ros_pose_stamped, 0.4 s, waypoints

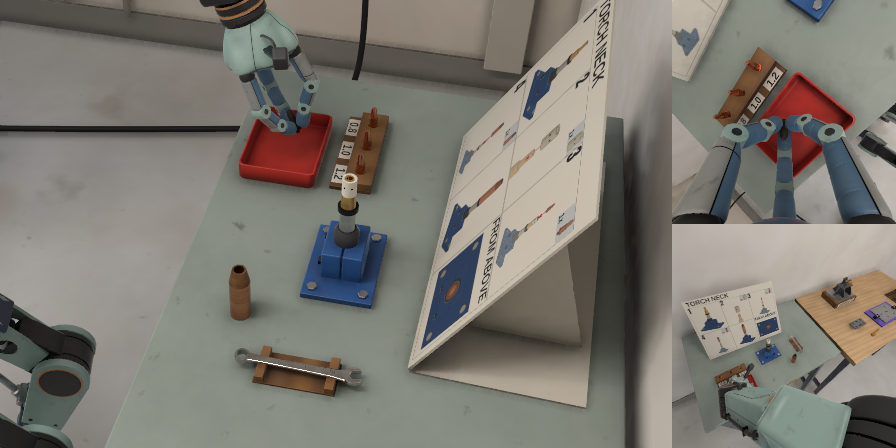R 466 82 61, 40 -16 -90, -91 1 -41, 5, tips 0 -11 147, 10 5 147, -9 6 147. Camera 526 -1018 907, 0 73 -68, 100 3 4
pose: {position: {x: 0.4656, y: 0.0822, z: 0.0611}, orientation: {x: -0.673, y: 0.706, z: -0.202, w: 0.092}}
gripper: {position: 0.0053}
thumb: {thumb_x: 0.0000, thumb_y: -0.0106, thumb_z: 0.1470}
index: {index_x: 0.0098, index_y: 0.0048, index_z: 0.1468}
middle: {middle_x: -0.0086, middle_y: 0.0059, middle_z: 0.1466}

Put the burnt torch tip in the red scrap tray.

pose: {position: {x: 0.4624, y: 0.0810, z: 0.0396}, orientation: {x: -0.673, y: 0.706, z: -0.202, w: 0.092}}
gripper: {position: 0.0000}
thumb: {thumb_x: 0.0000, thumb_y: -0.0025, thumb_z: 0.1430}
index: {index_x: -0.0003, index_y: -0.0016, index_z: 0.1414}
middle: {middle_x: 0.0006, middle_y: 0.0007, middle_z: 0.1415}
